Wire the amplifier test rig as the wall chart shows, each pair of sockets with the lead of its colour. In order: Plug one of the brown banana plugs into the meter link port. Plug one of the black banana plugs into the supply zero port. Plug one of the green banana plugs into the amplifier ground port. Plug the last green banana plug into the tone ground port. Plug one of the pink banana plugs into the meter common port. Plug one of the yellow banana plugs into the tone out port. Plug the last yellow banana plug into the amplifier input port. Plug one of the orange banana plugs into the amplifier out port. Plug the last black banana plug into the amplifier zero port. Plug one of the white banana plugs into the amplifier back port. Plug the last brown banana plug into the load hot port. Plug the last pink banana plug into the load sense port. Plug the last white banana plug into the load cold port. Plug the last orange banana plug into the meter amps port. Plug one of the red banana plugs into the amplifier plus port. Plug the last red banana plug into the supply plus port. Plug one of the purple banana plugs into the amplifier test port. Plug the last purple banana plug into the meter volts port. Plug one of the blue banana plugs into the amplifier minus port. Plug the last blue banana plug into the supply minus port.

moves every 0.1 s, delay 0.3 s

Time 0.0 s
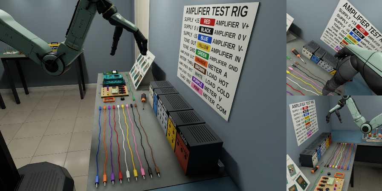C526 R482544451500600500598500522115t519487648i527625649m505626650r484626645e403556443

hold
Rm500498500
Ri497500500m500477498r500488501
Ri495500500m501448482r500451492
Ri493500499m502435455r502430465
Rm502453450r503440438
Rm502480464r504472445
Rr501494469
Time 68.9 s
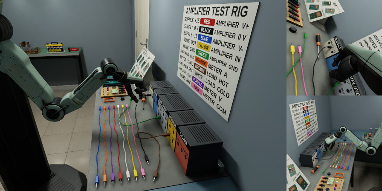C526 R492614473530595490565487575007t519537649i521575650m508552589r487549579e391613437

R487506517507514509500
R488508516507513509500
R488510515507513509500
R488512514508513509500
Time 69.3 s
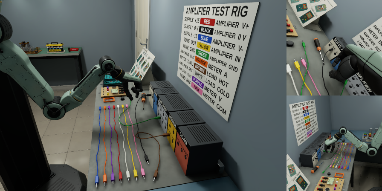C526 R486616481516599496581490557007t519537649i521575650m508552589r487549579e389613441

R489514514508514508500
R490517511508514508500
R491519509509513507500
R495517505507511504500
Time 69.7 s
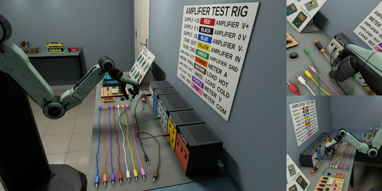C526 R481620487504600503591495541007t519537649i521575650m508552589r487549579e387614443

R497514502505508503500
R498508501503504501500
R500503500
hold
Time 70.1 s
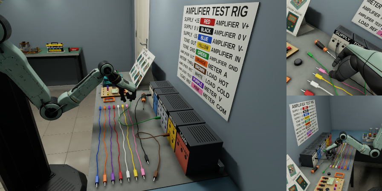C526 R476627493494599516598502521007t519537649i521575650m508552589r487549579e383615443

hold
hold
hold
hold
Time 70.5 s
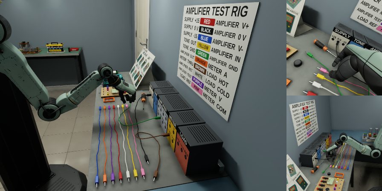C526 R476630493494598520599503516007t519537649i521575650m508552589r487549579e381616442

R501487508500502500500
R502475518501505500500
R504477532501508500500
R505488543500509500500
R506501546499509500500
R505513540499509500500
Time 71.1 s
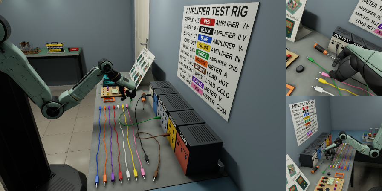C526 R476625497495598521599502513007t519537649i521575650m508552589r487549579e384615445

R503519526500507500500
R502520513501504500500
R501513504
R500505500
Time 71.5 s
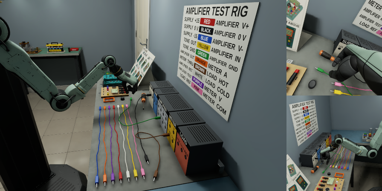C526 R479625515497598520600503498007t519537649i521575650m508552589r487549579e389610456

hold
hold
hold
hold
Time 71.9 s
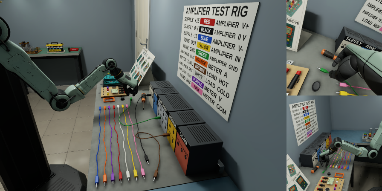C526 R479630519498598521600503495007t519537649i521575650m508552589r487549579e388611456

hold
R500508508
R500516515
R500519515
R500517511
R499516505
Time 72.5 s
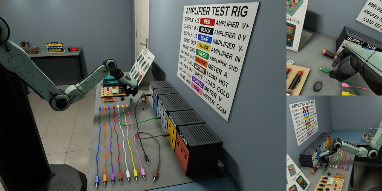C526 R479633521498598521600503495007t519537649i521575650m508552589r487549579e388611457

R500514501
R500508500
hold
hold
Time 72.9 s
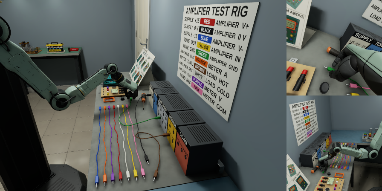C526 R479640525498598521600503495007t519537649i521575650m508552589r487549579e387610458

Rt500502500i500499500
Rt501506500i501495500
hold
Rt500506500i500494500
Rt500505500i501494500
